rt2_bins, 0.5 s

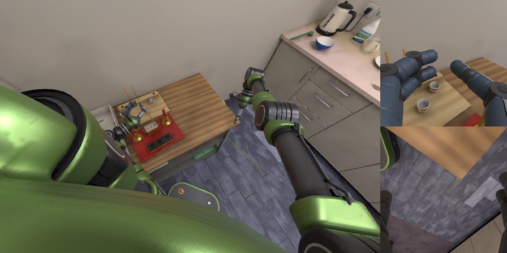R 663 -77 170, 0 0 -100, 100 0 0, 126, tips 0 -75 146, 12 74 147, -12 74 147. L 444 470 261, 97 25 -3, 25 -97 -1, 16, tips 0 17 145, 12 -16 147, -12 -16 147. Base. Camera 94 24 911, 44 17 -88, 35 -94 0

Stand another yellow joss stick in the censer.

0 128 128 128 128 128 128 0 128 128 128 128 128 128 128 128 128 172 207 117 128 128 149 223 128 128 128 128 128 128 128 128 128 128 128 128
